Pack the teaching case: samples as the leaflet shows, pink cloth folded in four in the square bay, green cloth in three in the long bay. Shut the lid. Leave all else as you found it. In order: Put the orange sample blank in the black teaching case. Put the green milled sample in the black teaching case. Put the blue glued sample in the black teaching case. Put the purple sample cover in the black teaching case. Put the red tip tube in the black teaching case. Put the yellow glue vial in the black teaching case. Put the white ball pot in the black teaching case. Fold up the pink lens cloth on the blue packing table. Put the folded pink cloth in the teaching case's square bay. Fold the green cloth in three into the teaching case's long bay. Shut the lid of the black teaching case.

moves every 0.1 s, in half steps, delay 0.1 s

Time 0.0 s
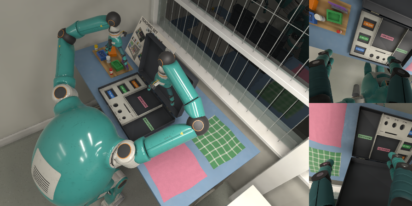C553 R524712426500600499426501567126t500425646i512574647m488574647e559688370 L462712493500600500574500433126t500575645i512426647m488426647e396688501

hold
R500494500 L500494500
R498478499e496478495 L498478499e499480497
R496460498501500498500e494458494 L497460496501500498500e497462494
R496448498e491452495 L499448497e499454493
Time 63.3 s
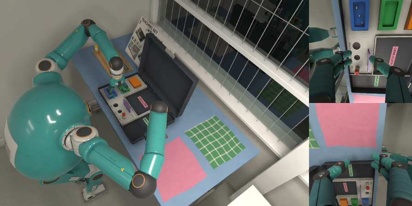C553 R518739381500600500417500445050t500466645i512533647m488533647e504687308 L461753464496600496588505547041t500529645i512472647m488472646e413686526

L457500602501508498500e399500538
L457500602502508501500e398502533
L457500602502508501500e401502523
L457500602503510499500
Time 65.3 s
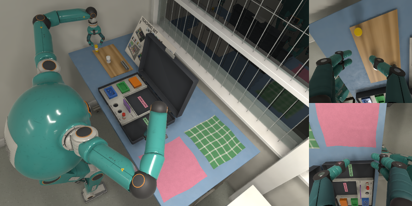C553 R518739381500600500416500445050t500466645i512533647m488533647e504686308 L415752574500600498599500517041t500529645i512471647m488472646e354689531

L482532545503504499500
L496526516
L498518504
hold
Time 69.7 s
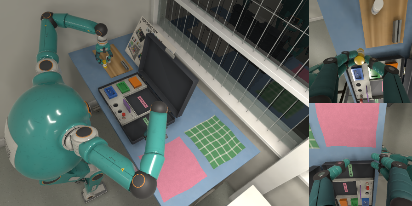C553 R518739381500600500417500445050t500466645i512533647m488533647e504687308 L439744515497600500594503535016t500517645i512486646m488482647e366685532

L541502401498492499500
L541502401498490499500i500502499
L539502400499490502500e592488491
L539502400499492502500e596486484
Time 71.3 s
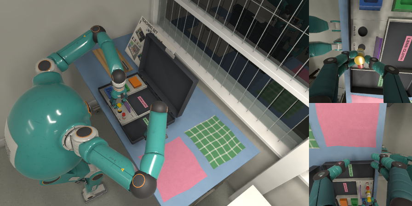C553 R518739382500600500417500445050t500466645i512533647m488533647e504687308 L466760443494600499584505554016t500517645i512485646m488482647e436687509

Lt500495498i500502499m500507497e498494499
Lm500506498
hold
hold
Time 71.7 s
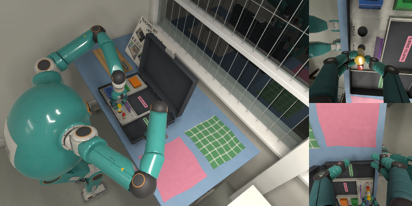C553 R518739381500600500416500445050t500466645i512533647m488533647e504686308 L466761443495600499584505554017t500517645i512486646m488482646e436687509

hold
hold
L499502502
L499506506501500498500
L498510508502500496500
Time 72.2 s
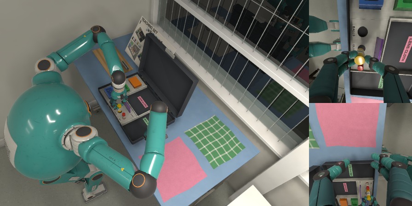C553 R518739381500600500417500445050t500466645i512533647m488533647e503686308 L466761443495600499584504554017t500517645i512485646m488482646e436687510

L497510505
L498510504503500499500
L498510504
L499510502
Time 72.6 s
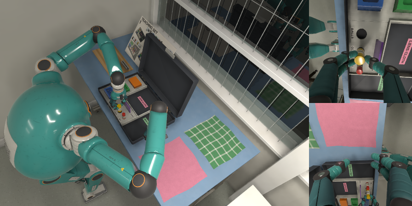C553 R518739381500600500416500445050t500466645i512533647m488533647e503686308 L466764444496600501584503554017t500517645i512485646m488482646e436688510

L500510500
L500510500
L500512500
L500512500
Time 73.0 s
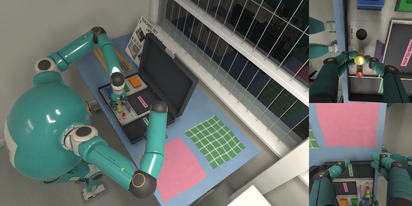C553 R518739381500600500416500445050t500466645i512533647m488533647e503686308 L466766445496600501584503554017t500517645i512485646m488482646e436689510

L500512500
L500510500
L500506500
Lt500494498m500507498
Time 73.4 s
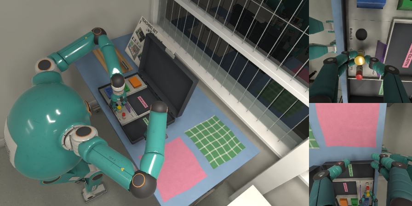C553 R518739381500600500416500445050t500466645i512533647m488533647e503686308 L466768445496600501584503554016t500517645i512486646m488482646e436690510

L500500500t500493498i500503499m500508498
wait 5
Lt500495498i500502499m500505498
Lt500499500i500501500m500501500
Lt500501500i500499500m500499500
Lt500503500i500497500m500498500
Lt500504500i500496500m500496500
Lt500505500i500493500m500494500
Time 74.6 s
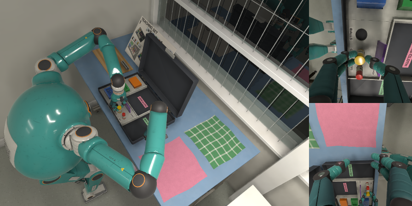C553 R518739381500600500417500445050t500466645i512533647m488533647e504686308 L466768445496600501584503554022t500520645i512483646m488480647e436690510

Lt500505500i500493501m500495500
hold
hold
Li500498500
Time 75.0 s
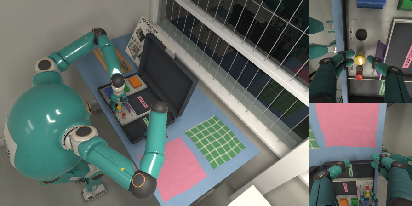C553 R518739381500600500417500445050t500466645i512533647m488533647e503686308 L466768445496600501584503554032t500525645i512477646m488476647e436690510

L500492500
L500466500i500499500
L498442508t500506500i500494500m500494500
L491434534t500507500i500493500
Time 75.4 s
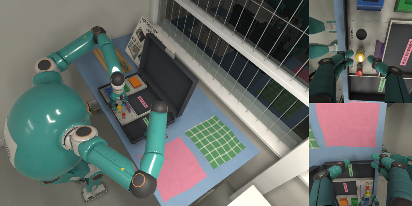C553 R518739381500600500417500445050t500466645i512533647m488533647e503686308 L465761445497600501584502554035t500526645i512475646m488474647e435686511

L482440561
L478466586501500498500
L474490602
L471498607
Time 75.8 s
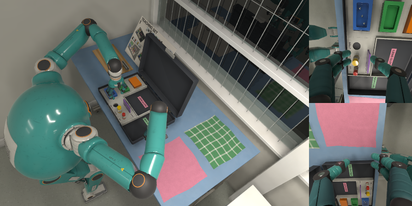C553 R518739381500600500416500445050t500466645i512533647m488533647e503686308 L461753463498600501584501554046t500532645i512469646m488470647e418683522

L472498605500500500500e403502547
L472500605e405498536
L472500605
L473498606
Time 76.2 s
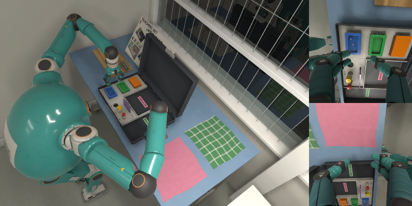C553 R518739381500600500416500445050t500466645i512533647m488533647e503685308 L455752486498600500584501554046t500532645i512469646m488469647e396684531

L472500605
L472498605
L472498605501498498500
L472500605
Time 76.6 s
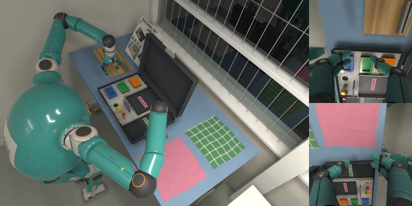C553 R518739381500600500416500445050t500466645i512533647m488533647e503686308 L449752510499600500584501555046t500532645i512469646m488469647e378686534

L472500605
L472498605
L472498605
L472500605
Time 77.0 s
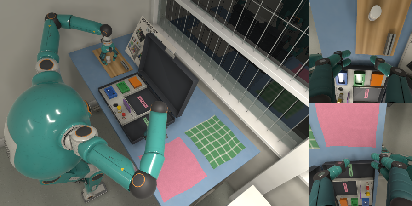C553 R518739381500600500416500445050t500466645i512533647m488533647e503685308 L443752533500600500584501555046t500532645i512469646m488469647e368687533

L472504601e480496496
L474514593
L480522578501500498500
L488530546
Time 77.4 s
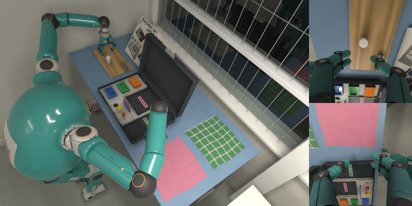C553 R518739381500600500417500445050t500466645i512533647m488533647e503686308 L438754552500600499584500555046t500532645i512469646m488469647e365687533

L495528518
L498516504
hold
hold
